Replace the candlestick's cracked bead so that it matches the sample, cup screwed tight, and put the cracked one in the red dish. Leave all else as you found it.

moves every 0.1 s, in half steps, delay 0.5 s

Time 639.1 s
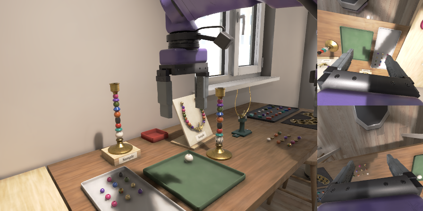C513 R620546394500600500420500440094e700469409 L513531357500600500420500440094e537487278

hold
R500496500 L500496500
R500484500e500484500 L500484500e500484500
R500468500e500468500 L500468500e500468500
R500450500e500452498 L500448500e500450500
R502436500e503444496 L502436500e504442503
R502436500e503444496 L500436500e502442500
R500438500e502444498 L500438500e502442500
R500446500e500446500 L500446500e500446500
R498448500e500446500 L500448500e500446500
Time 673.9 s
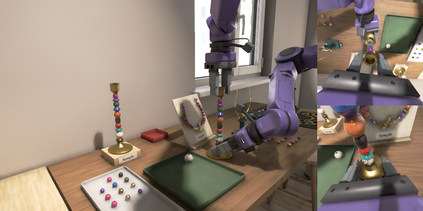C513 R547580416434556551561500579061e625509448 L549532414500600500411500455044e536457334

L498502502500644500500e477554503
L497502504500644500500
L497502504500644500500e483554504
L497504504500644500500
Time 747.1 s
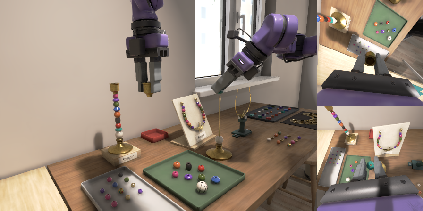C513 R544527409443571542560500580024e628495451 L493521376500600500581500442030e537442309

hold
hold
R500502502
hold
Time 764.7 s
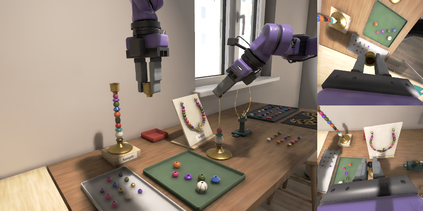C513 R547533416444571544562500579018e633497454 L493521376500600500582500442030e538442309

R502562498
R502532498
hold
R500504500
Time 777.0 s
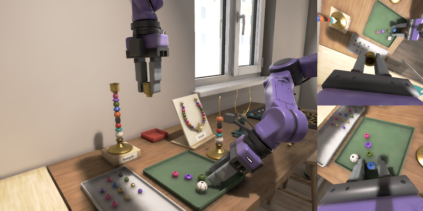C513 R532581373433570522531500595037e611518430 L493521376500600500582500442030e538442309

hold
hold
hold
R500484500
R500458500
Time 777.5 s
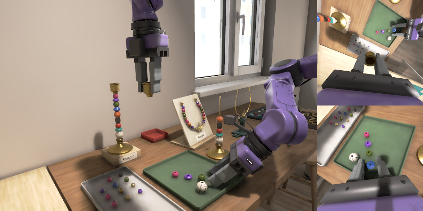C513 R532581372433571522531500595027e611519429 L493521376500600500582500442030e538442309

R501424506500502500500e500470516
R504396515500504500500e503462523
R509378527500510500500e508452531
R515374542500514500500e512446534
R519376555500520500500e515442536
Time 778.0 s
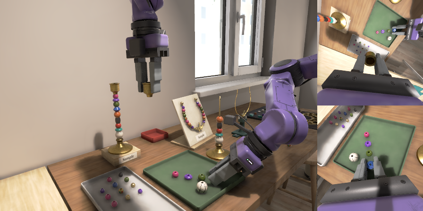C513 R532581372433571522531500595023e611519429 L493521376500600500582500442030e538442309

R522378563500522498500e519440537
R523378568500522500500e522442533
R523378570502524500500e526436536
R528388578502524500500e530438536
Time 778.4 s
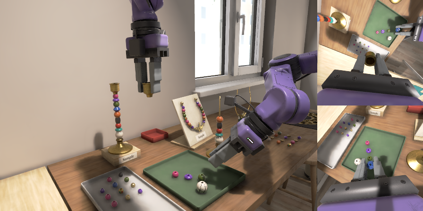C513 R533564375433571524534500594023e612511435 L493521376500600500582500442030e538442309

R533402591502526498500e541442540 Le500500500
R535426601500526498500e554456547
R538454610500524500500e561474546
R535480601500520500500e566492549
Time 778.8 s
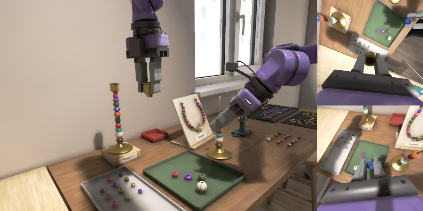C513 R536546384436571530543500590023e615504439 L493521376500600500582500442030e538442309

R529496585e561504542
R523508559e545514528
R513514540e534514521
R507516523
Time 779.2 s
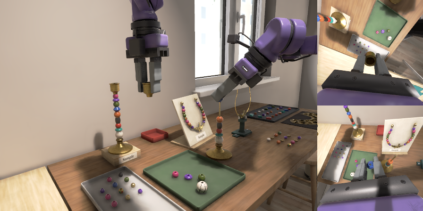C513 R541529398441571539555500584023e621494446 L493521376500600500582500442030e537442309

hold
hold
R502500500
hold
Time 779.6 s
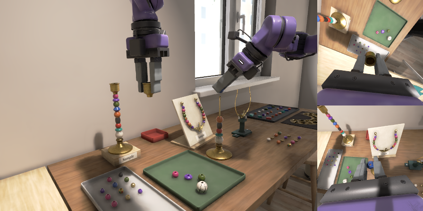C513 R546527413444571543561500579023e631494453 L493521376500600500582500442030e538442309

hold
R500500502
R500502502
R500508502
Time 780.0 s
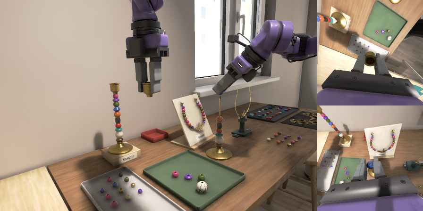C513 R547529416444571544562500579023e633495454 L493521376500600500582500442030e538442309

R502516500
R502528500
R502542500
R500566500e500540498
R500584500e502550498
R500582500e501548496
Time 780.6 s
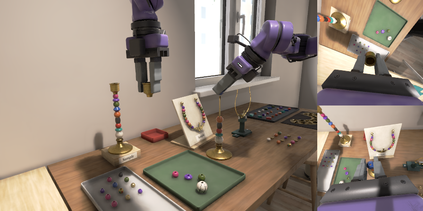C513 R547530416444571544562500579023e634496454 L493521376500600500582500442030e538442309

R502564500e504534499
R502536500
hold
hold
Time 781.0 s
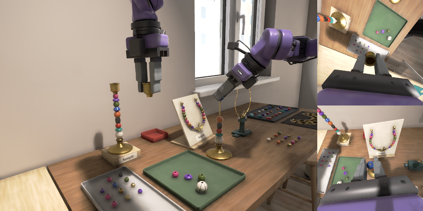C513 R547537416445571544562500579023e634501454 L493521376500600500582500442030e538442309

hold
hold
R500498500500500500513
hold
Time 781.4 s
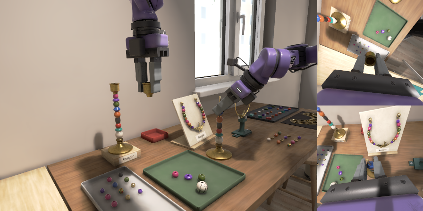C513 R547547416444571544562500579023e634505454 L493521376500600500582500442030e538442309

hold
hold
R505500495
R513500490
R527500479
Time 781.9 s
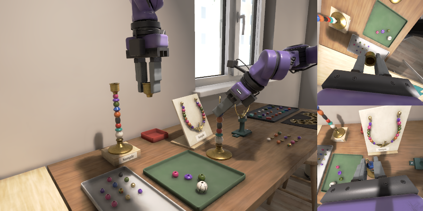C513 R547548416444571544562500579033e634505454 L493521376500600500582500442030e538442309

R542500469e504502503
R547508448500498500500e492504497
R542522423500492500500e476518485
R517540403500486500500e454524470
R479554396500478500500e439532456
